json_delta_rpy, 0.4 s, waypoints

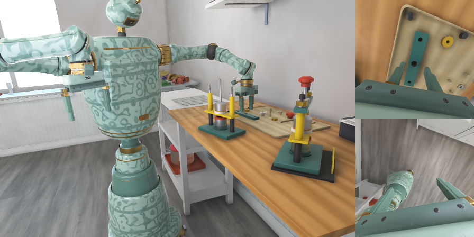R 326 -335 1080, 1 0 -100, 0 -100 0, 110. L 458 446 929, 1 0 -100, 41 91 0, 49. Base. Camera 1011 -642 1241, -67 68 -28, 73 68 -7

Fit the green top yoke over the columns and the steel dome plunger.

{"right": {"position": {"x": 0.1, "y": 0.0, "z": -0.1}}, "left": {"position": {"x": -1.0, "y": -1.7, "z": -30.0}, "rotation": {"roll": 0.1, "pitch": 0.1, "yaw": 0.0}}, "base": {"forward": 0.1, "left": -0.1, "turn_left": 0.0}}
